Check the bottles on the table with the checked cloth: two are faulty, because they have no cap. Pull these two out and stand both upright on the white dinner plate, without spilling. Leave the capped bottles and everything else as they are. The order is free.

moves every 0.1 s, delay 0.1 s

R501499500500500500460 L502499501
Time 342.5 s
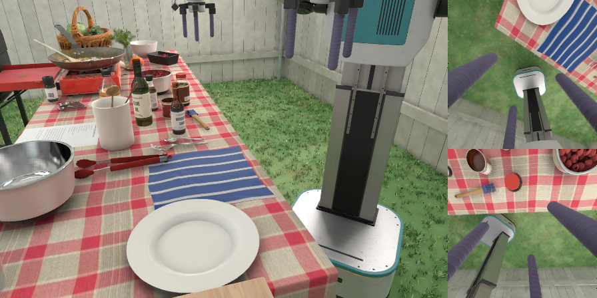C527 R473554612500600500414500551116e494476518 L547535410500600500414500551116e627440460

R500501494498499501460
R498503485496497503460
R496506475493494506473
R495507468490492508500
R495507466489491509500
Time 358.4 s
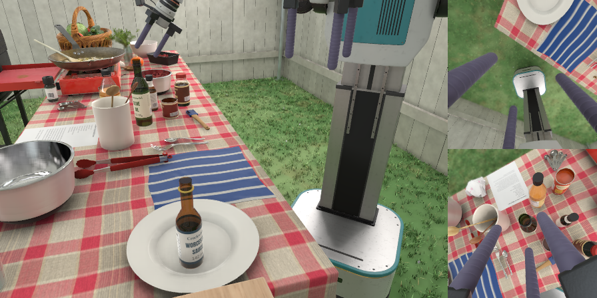C527 R428554547443582494452472583073e530427557 L547535411500600500414500551116e627440460

hold
hold
hold
R496506500
R490513500
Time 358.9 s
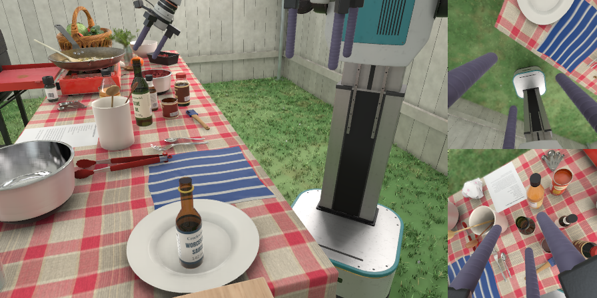C527 R427555548443582496453471583073e528428556 L547535410500600500414500551116e627440460

R485521499
R483526499
R484525499
R486520499
R490514499
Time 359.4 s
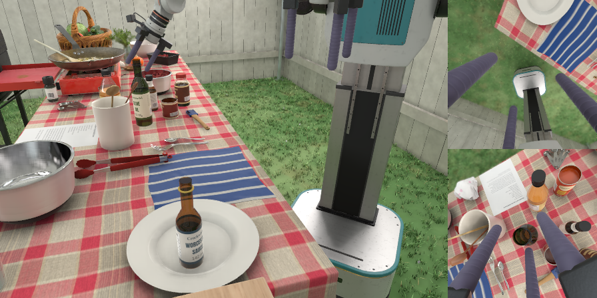C527 R420566547443582496453471583073e515436552 L547536410500600500414500551116e627440460

R494510500
hold
hold
hold
hold
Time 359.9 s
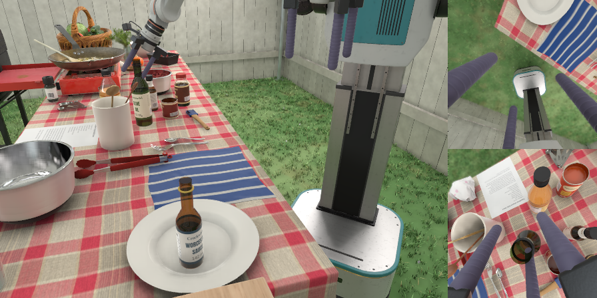C527 R415573547443582496453471583073e510440550 L547535410500600500414500551116e627440460

R501499501500501500460
R501499501500501500460
R501499500500500501460
hold
R502498500500500500460
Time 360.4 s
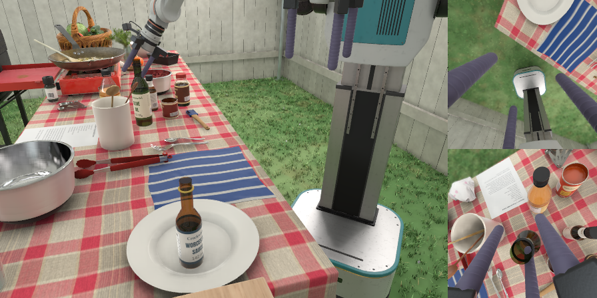C527 R415573547442582496453471584054e510441549 L547535410500600500414500551116e627440460

R502498500500500500465
R501498501
hold
R501496501
R502490500
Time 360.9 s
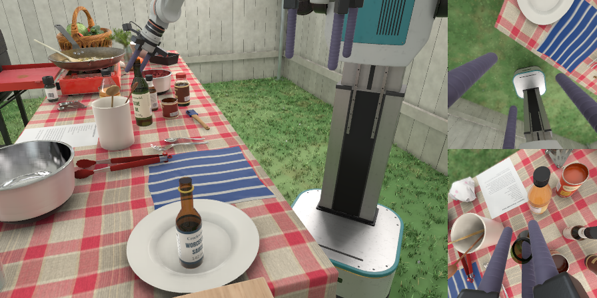C527 R415573547443582496453471584034e510441549 L547535410500600500414500551116e627440460

R504481498
R508473495
R513468492499499500500
R519471488499498500500
R524478484500496500500
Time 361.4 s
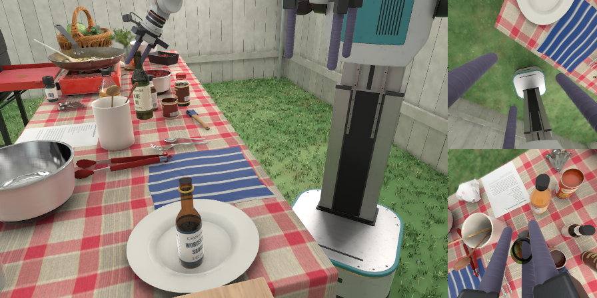C527 R418564544442582496453471583034e517435552 L547535410500600500414500551116e627440460

R529484478500495500500
R533488473500494500500
R538492469500493500500
R540495467500492500500
R539496464500492499500
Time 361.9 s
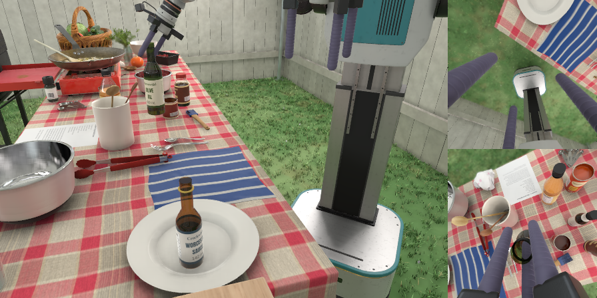C527 R434557531443581490445471578034e532427547 L547535410501600500414500551116e627440460

R536497461500491499500
R531497458500490500500
R527497455500490500500
R523497452500490500500
R520498450500489500500
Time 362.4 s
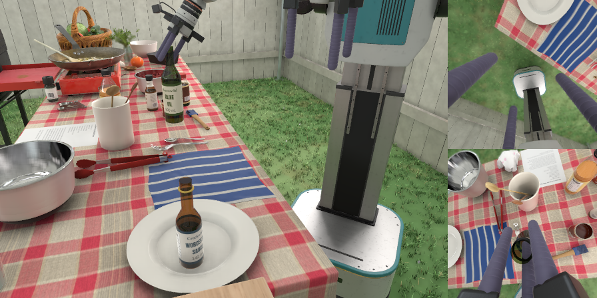C527 R452556509446582480432471567034e543424538 L547535410500600500414500551116e627440460

R516497449500489500500
R513496448500489500500
R512496448499489500500
R512497447499489500500
R512497447500489500500
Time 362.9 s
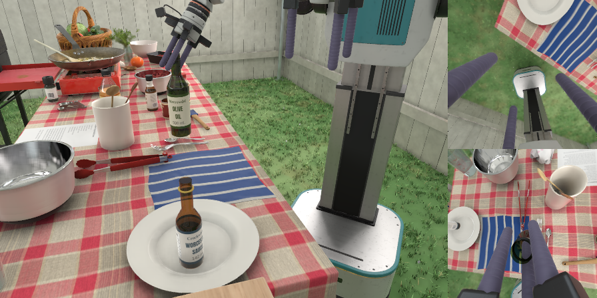C527 R460556480451582470420471552034e544426530 L547535410500600500414500551116e627440460

R512496448500489500500
R512496448499489500500
R512496448499489500500
R512496449499489500500
R512496449499489500500
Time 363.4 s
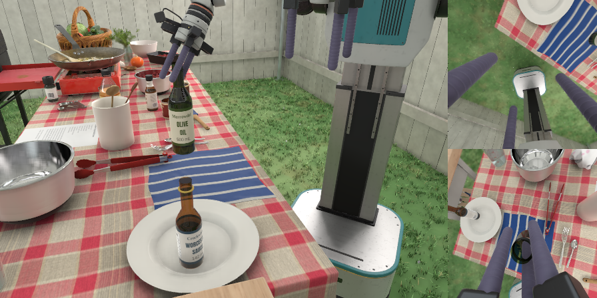C527 R466556450458582461411471534034e539431523 L547535410500600500414500551116e627440460

R512496449499490500500
R512496449499490500500
R512496448499491500500
R512496449499492500500
R512497449499492500500
